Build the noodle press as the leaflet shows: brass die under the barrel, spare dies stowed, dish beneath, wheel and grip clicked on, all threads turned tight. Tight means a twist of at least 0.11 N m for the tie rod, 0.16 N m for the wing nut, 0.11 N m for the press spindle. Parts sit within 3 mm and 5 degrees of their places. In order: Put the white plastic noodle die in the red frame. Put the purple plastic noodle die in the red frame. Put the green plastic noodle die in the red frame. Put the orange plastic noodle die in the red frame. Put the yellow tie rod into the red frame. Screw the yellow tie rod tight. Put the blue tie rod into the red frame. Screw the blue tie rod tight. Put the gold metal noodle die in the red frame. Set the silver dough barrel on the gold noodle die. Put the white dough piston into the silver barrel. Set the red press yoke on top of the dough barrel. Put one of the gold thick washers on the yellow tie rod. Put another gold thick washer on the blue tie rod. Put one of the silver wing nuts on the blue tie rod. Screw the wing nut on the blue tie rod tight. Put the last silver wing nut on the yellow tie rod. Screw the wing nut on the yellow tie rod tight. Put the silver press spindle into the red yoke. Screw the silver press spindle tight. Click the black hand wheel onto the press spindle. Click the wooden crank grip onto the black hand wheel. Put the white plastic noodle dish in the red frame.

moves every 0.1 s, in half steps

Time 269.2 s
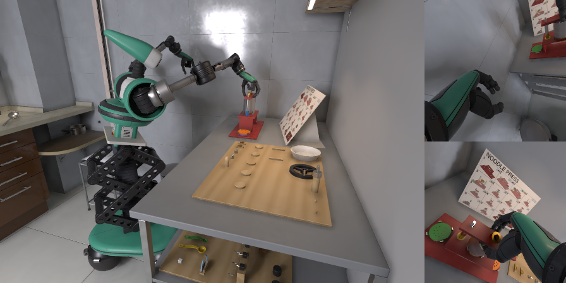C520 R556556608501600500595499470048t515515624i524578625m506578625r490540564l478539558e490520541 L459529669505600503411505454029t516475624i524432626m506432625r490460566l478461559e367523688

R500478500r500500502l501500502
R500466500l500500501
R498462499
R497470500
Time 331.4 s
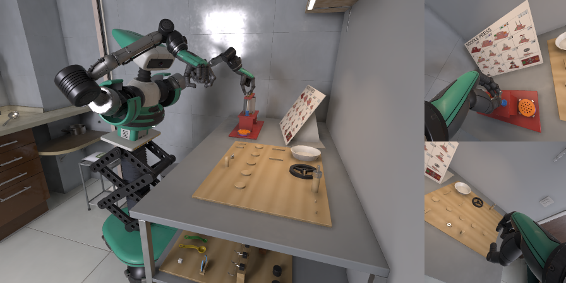C520 R490528465505600498595495470017t517524606i517570608m506543574r490540566l479539559e401521431 L548548583500600499404499473008t515463624i524441625m506441625r489457556l478459551e483521649

L517472567501484498500
L511498543503490500500t500487496
L506508521t501489496
L502504507500498500500t500492497i499504498m500505497e495496503
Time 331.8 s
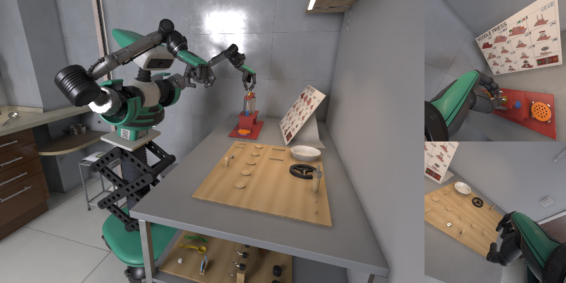C520 R490529465505600498595495470017t517524606i517570608m506543574r490540566l479539559e401521431 L551545593500600500406500465008t515463624i524441625m506440625r489457556l478459551e481523652

hold
Lm500505498
L498502499503500500500
L497510497507500501500
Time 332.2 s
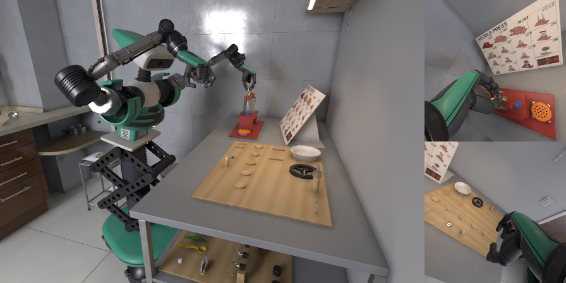C520 R490529465505600498595495470017t517524606i517570608m506543574r490540566l479539559e401521431 L551545593500600500406500465008t515464624i524442625m507440625r489457556l478459551e481522652

L497516495511500499500
L498516496508500499500
L498512499
L499512502
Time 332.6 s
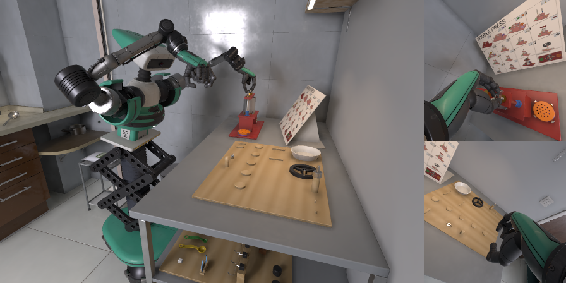C520 R490529465505600498595495470017t517524606i517570608m506543574r490540566l479539559e401521431 L550548592500600506406502465008t515464624i524442625m507440625r489457556l478459551e481522651

L499514502
L500518500
L500518500t501491497
L500510500
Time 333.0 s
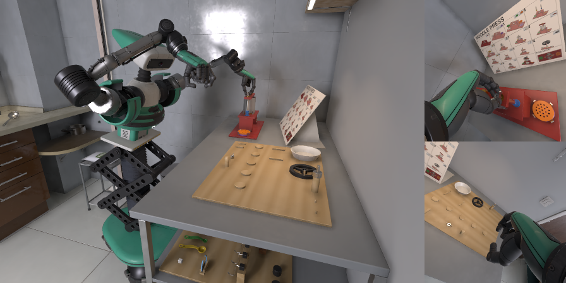C520 R490529465505600498595495470017t517524606i517570608m506543574r490540566l479539559e401521431 L550551592500600506406502465008t515464624i524442625m507441625r489457556l478459551e481523651

Lt502489497i499504499m499505498
Lt501488496i498505498m499506497
Lt501487496i498506498
L500506503502504501500
L500506503502524501500
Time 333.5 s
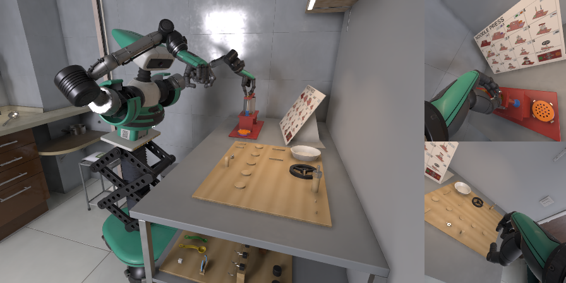C520 R490529465505600498595495470017t517524606i517570608m506543574r490540566l479539559e401521431 L550551592501600506406503466007t515464624i523442624m506441624r489457556l478459551e481523652

L500506503500550500500
L500506503499580502500
L500504503500600503500e463540547
L500504503502608501500
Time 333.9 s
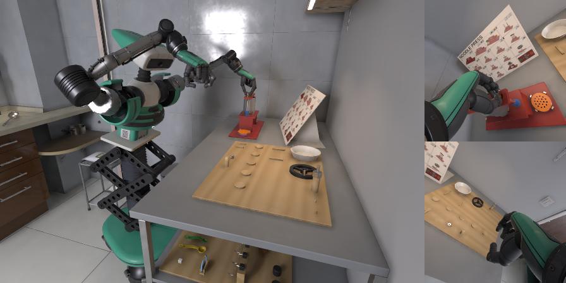C520 R489529465505600498595495470017t517524606i517570608m506543574r490540566l479539559e401522431 L550552592502600506401501515007t516464624i523441625m506442624r489457556l478459551e476530659

L502504501500610500500
L502504501499610502500
L503504500499610502500e511506493
L501504498500610500500
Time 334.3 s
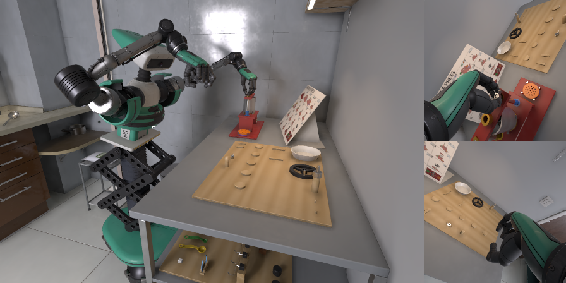C520 R490528465505600498595495470017t517524606i517570608m506543574r490540566l479539559e401521431 L550551593505600503440501580007t516464624i523441625m506442624r489457556l478459551e475534661

L501504498498608499500
L501504498497594500500t499487496m500503499e542490459
L501504496499574502500t499490497i500505499
L501504496500542500500t500497499i500502500m500501500
